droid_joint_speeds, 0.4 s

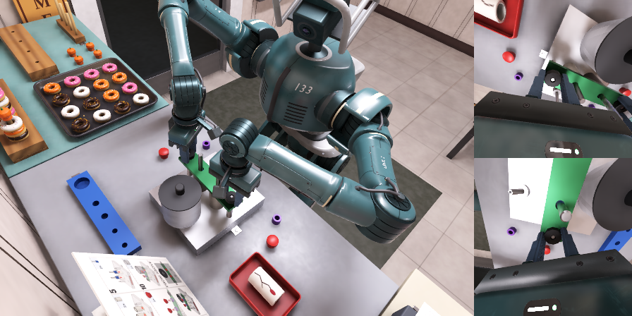R joints 133 14 -123 98 -49 69 125, 422 -40 131, 1 0 -100, 88 47 1, 31. L joints 104 39 -87 107 -77 98 -96, 419 137 132, 1 0 -100, 24 -97 0, 30. Torso joints 259. Base. Camera 716 426 771, -46 -45 -76, -76 64 8

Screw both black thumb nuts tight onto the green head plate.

[0.05, -0.05, -0.07, -0.01, 0.07, -0.04, 0.38, 0.81, 0.00, 0.00, 0.00, 0.00, 0.00, 0.00, 0.00, 0.81, 0.000, 0.000, 0.000, 0.000]
